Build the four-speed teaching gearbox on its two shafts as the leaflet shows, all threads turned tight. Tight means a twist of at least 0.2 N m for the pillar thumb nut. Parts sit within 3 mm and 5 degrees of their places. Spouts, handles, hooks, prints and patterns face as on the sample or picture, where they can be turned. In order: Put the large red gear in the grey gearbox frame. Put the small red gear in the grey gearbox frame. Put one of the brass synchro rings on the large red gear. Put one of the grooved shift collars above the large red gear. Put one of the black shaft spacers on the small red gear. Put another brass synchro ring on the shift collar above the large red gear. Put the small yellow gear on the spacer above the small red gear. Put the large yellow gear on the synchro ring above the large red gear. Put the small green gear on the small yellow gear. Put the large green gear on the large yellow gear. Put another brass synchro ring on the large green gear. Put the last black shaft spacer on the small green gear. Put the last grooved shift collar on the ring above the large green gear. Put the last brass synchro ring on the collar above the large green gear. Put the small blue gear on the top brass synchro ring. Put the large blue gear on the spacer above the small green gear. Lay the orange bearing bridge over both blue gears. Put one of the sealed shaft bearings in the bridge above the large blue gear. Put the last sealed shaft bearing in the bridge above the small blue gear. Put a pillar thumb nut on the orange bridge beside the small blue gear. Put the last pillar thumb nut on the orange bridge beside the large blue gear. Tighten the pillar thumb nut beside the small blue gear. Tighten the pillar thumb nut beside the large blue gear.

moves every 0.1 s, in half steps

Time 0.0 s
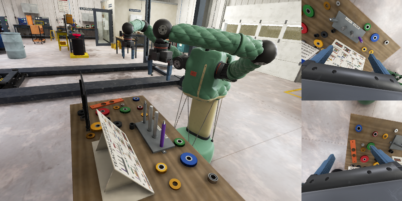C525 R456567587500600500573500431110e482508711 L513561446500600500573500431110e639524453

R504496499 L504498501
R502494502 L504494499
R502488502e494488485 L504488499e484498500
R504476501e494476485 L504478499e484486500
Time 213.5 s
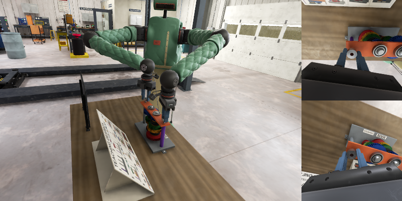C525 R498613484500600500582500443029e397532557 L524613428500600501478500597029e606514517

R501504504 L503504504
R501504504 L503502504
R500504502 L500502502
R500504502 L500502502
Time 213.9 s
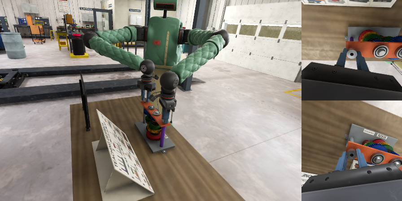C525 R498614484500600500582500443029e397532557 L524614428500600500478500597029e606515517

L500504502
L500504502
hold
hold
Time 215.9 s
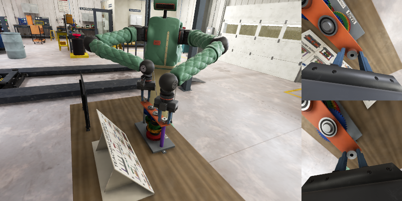C525 R498614484500600500401500513029e396539558 L524616427500600500590500457041e608524517

R501506504500608500500 L503494504500424500500
R501506504500610500500 L500494502500400500500
R501506504500606502500 L500496502500392498500
R501506504500608500500e510518497 L501494504500390498500
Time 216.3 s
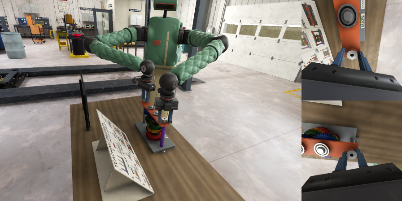C525 R498614484500600500438500578029e396541558 L524615427501600501598499520041e607522517

R501506504500608500500 L501494504498390500500e473502498
R501506504500602500512 L500494502498392500500
R501506504500590500500 L500494502500388500500
R502504502500562500500 L501498504500392500500
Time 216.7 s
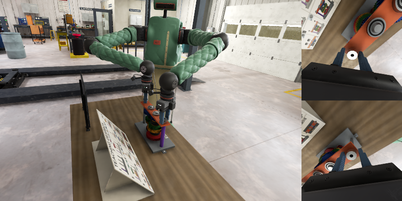C525 R498615485500600500506500600041e396543559 L524615427500600501552499585041e606519517

R502496502500512500500 L503496504500392500500
R501494504500462500500 L503494504498392498500e469506496
R501494504500422500500 L503494504498388498500
R500496502500402500500 L501492504500390500500e465506495
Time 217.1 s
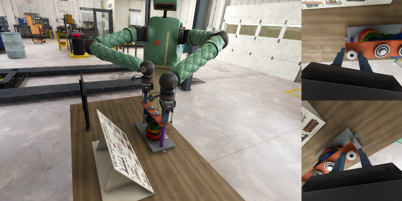C525 R498615485500600500497500600041e396543558 L524615428501600500485500599041e606515517

R500496502500394500500 L501496504500390500500e463506495
R500496502500390500500 L500496502500390500500
R500496502500390500500 L500496502500392500500
R500496502500390500500e515492490 L500496502498392498500
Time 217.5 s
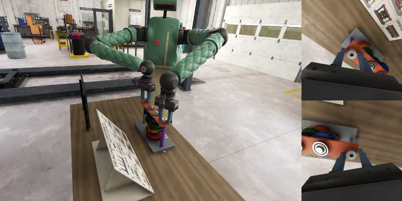C525 R498615485500600500421500561041e396540558 L524614428500600501413500549041e604512517

R500496502500390500500 L501498504500390498500
R500496502500392500500 L501496504500392500500
R500498502500390500500 L502496502500390500500
R502496502500390500500 L500496502498388498500e461504498
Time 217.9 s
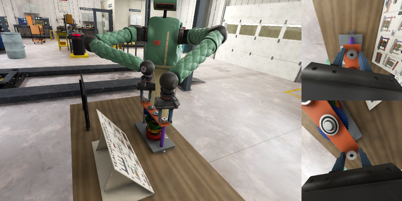C525 R498615485500600500401500485041e397538557 L524615428500600501404500471041e602509517

R500496502500390500500 L500496502498390498500
R500496502500388500500e511494492 L501496504500390500500
R500496502500390500500 L500494502500390500500
R500496502500390500500 L502496502500390500500
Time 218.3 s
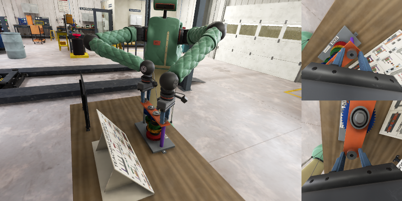C525 R498615484500600500443500418041e397535557 L524614428500600500455500411041e598504518

R500496502500392500500 L500496502500392500500e457508496
R500496502500390500500 L500496502500394500482
R502496502500388500500 L498494502500408498500e477534493
R501498504502390500500 L503498504500432498500e503556493
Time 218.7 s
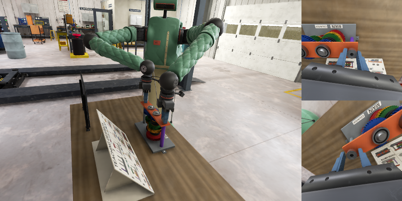C525 R498615484500600500519500402041e397534557 L524614428500600500527500404029e595501518

R502498502502390500500 L503498504500462500500
R502498502500390500500
R501498504500392500500 L501498504500498500493
R499498504500390500500e513502492 L501498504500500500504
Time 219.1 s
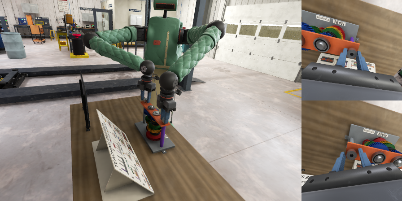C525 R498615485500600500584500446041e397533557 L524614428501600500543500410028e597503518

R500496502500390500500
R502496502500390500500
R502498502500392500500
R500496502500392500482
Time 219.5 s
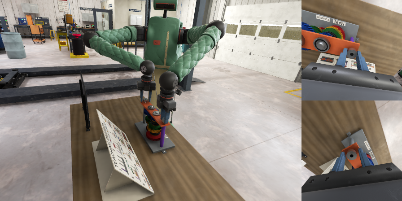C525 R498615485500600500599500513041e397531556 L524614428500600500543500410028e597503518

R500496502500410500500e513502492
R500496502500430500500
R500496502500460500500
hold
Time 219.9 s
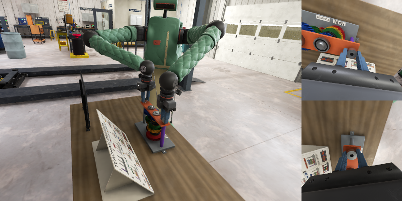C525 R498615485500600500573500568029e397530556 L524614428501600500543500410028e598503518

hold
R502496502500502500493
R502496502500500500504
R502496502500500500500
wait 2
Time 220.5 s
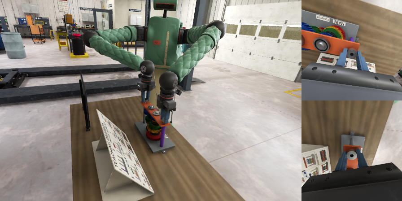C525 R498615485500600500573500568029e397530556 L524614428501600500543500410028e598503518

R502496502500526500500 L503498504500524500500
R500498502500554500500 L501500504500552500500e493552493
R500496502500580500500 L503500504500580500500e509572493
R502496502500598500500 L503498504500598502500
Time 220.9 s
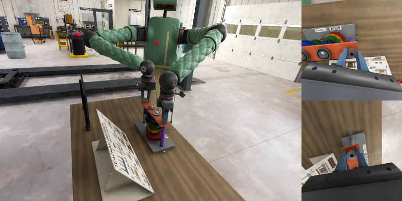C525 R498615485500600500595500531029e397531556 L524614428501600500502500400028e601507517

R502496502500606500500e511514494 L502498502502608502500
R500496502500610500500 L502498502502612500500
R500496502500610500500 L502498502500608500500
R500496502500610500500 L502498502500608502500
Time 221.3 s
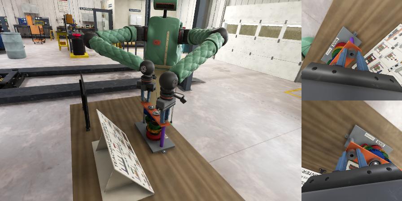C525 R498615485500600500593500463029e397532557 L524614428501600500437501422028e604512517

R500498502500610500500e509510495 L502498502500610500500
R500498502500610502500 L502498500500610500500
R500498502500610502500 L502498500500608500500
R500498502500612500500 L502498500500610500500
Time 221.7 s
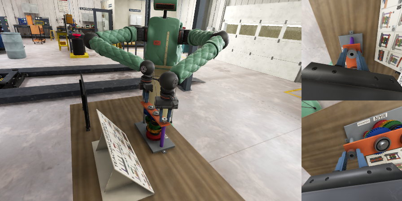C525 R498615484500600500526500404029e397533557 L524614428501600500400501501028e606516517

R500498502500608500500 L500498500500610500500e479534497
R500498502500608500500 L500498500500610500500
R501498504500610500500 L500498500500608502500
R501498504500610500500 L500498500500608502500
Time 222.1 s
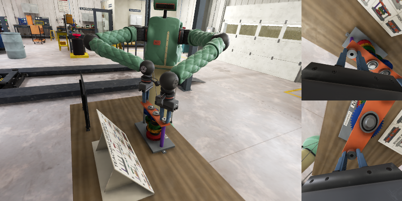C525 R498615484500600500458500409029e397535557 L524614428500600500425500566028e608519517

R501498504500608502500 L500498500500608500500
R501498504500612502500e511514494 L498498500500612500500e473530496
R501498504500612500500 L498498500500612500500
R501498504500610500500 L498498502500610502500
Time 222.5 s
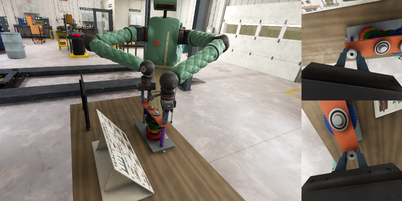C525 R498615484500600500403500477029e396537557 L524614428501600500504500600028e608521517

R501498504500610500500 L498498502502610502500
R501498504500610500500 L498498502502610500500
R501498504500610500500e511514494 L498498502500610500500e471530498
R501498504500610500500 L498498502500610502500
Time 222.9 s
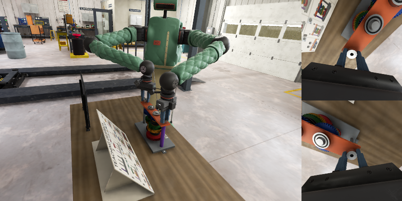C525 R498615484500600500416500555029e396539558 L524615427501600500575500566028e609524517

R501498504500610502500 L499498504502610500500
R501498504500608502500 L499498504502608500500e469524496
R501498504500610500500 L499498504502608502500
R501498504500608500512 L499498504500608500512
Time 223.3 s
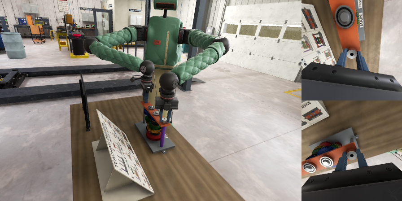C525 R498615484500600500481500598029e396541558 L524615427500600500600500493028e610525517

R503498504500588500500 L501498504500588500500
R503496504500564500500 L501498504502564500500
R500496502500512500500 L501498504502512500500
R500496502500462500500 L500496502500462500500
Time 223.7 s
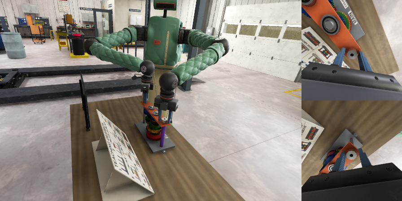C525 R498615485500600500510500599041e396544559 L524615428501600501594500465040e610526517

R500498502500422500500 L500496502498422500500
R500496502500400500500 L500496502498400500500e473508496
R500496502500392500500e511490490 L500496502500392500500
R500496502500392500500 L500494502500392500500
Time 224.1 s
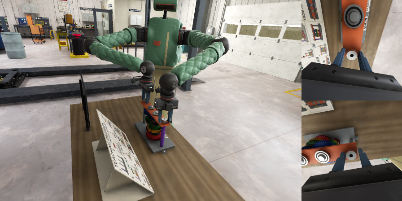C525 R498615485500600500442500582041e396542558 L524615428500600501594500535040e609525517

R500490500500390500500 L500490502500390500500
R501500504500390500500 L503500506500390498500
R500496502500390500500 L500496502500390498500
R500496502500388500500e511494492 L500496502498388500500
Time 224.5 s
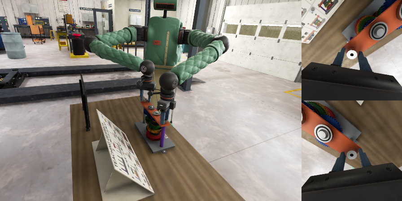C525 R498615485500600500401500515041e396539558 L524615427501600501540499592040e608523517

R500496502500390500500 L500496502498390500500
R500496502500390500500 L501496504500390500500
R501496504500390500500 L501496504500390500500
R500496502500388500500e509506495 L500496502500388500500e467508495
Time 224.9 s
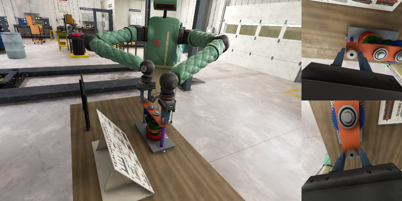C525 R498614485500600500421500438041e396536557 L524615428500600501461499592040e608521517

R500496502500390500500e511494492 L500496502500390498500
R500498502500392500500 L498494502500392498500
R500496502500392500500 L501496504498392500500
R500496502502390500500 L501496504498388500500
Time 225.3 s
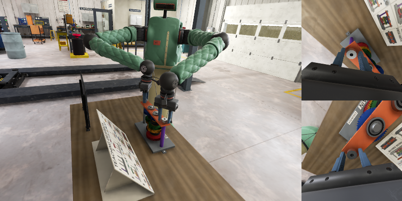C525 R498615485500600500490500401041e397534557 L524615428500600500406500535040e607518517

R500496502502388500500 L502496502500388498500
R500498502500390500500 L500496502500390498500
R500498502500390500500 L500496502500390500500e465508495
R501496504500390500500e513500492 L501496504500390500500
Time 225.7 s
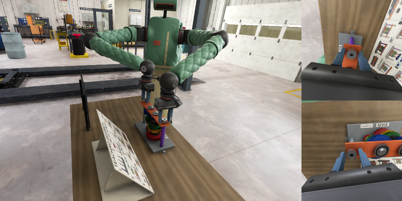C525 R498615484500600500565500424041e397533557 L524615428500600501410501457040e606515517

R501496504500392500500 L500494502498392498500
R500496502500390500500 L500496502498390498500
R500498502500388500500 L501498504500390500500
R500496502500390500500e513502492 L500496502500390500500
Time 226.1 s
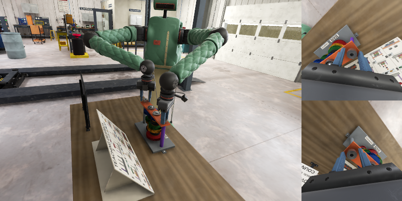C525 R498614485500600500600500494041e397532557 L524615428500600501468501405040e604512517

R500498502500390500500 L500496502500390500500
R500496502500394500482 L500496502500394500483
R500498502500412500500 L503496504500412498500
R500496502500432500500 L501496504500432498500
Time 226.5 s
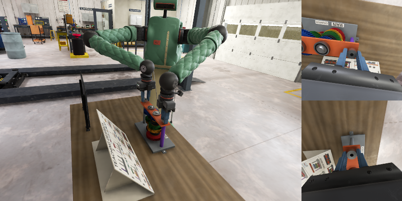C525 R498614485500600500580500560029e397531557 L524615428501600501538500407029e602509517

R500498502500462500500 L500496502500462500500
hold
R502498502500498500493 L500496502498498500493
R502498502500500500504 L500496502498500500504
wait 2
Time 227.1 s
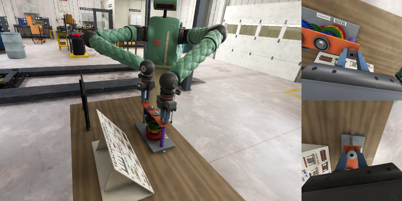C525 R498614485500600500573500569029e397530556 L524615428500600501548500412028e601508517

R500498502500526500500 L500496502500526500500
R500498502500554500500e513508492 L500496502500554500500
R500498502500580500500 L500496502500580500500e481534497
R500498502500598500500 L500496502500600500500
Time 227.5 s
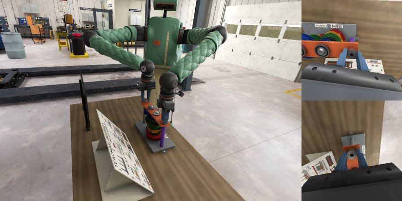C525 R498614485500600500588500548029e397530556 L524615428501600501524500403028e602510517

R500498502500608500500 L500496502500608502500
R500498502500610500500 L500496502500610502500
R500498502500610500500 L502496502500610500500
R500498502500608500500e511514494 L500496502500608500500
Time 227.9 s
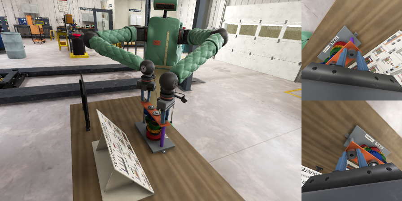C525 R498614485500600500592500462029e397532557 L524615428501600500439501421028e604513517

R500498502500608500500 L500496502500608500500
R500498502500612500500 L500496502500612500500
R500498502500612500500 L500496502502612500500
R500498502500612500500e511516494 L500496502502612500500
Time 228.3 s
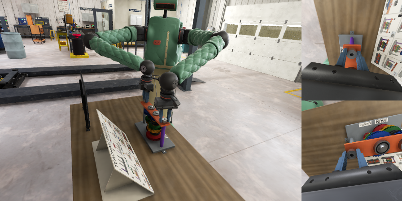C525 R498614484500600500546500411029e397534557 L524615428501600500402501478028e606517517

R500498502500610500500 L500496502500612500500
R501498504500610500500 L500496502500610502500e477532495
R501498504500610500500 L500496502500610502500
R499498504500612500500e511516494 L500496502500612500500
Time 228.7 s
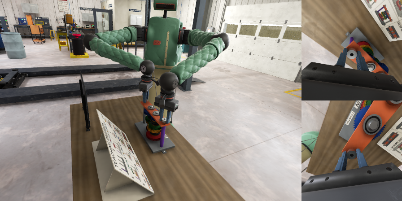C525 R498615484500600500468500405029e396535557 L524615428501600501417500556028e607519517

R499498504500610500500 L500496502500612500500
R501498504500612500500 L500496502500612502500
R501498504500610500500 L500496502500610502500
R501498504500608500500e511514494 L500496502500608502500
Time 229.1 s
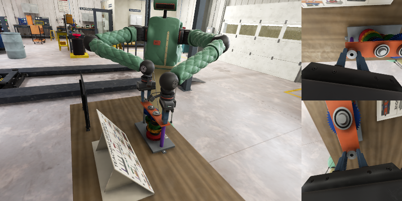C525 R498615484500600500406500467029e396537558 L524615428501600500493500600028e609522517

R501498504500612500500 L500496502502612500500
R501498504500610500500 L500496502502610500500e469524496
R501498504500610500500 L498496502502612500500
R501498504500610500500 L500496502502612500500
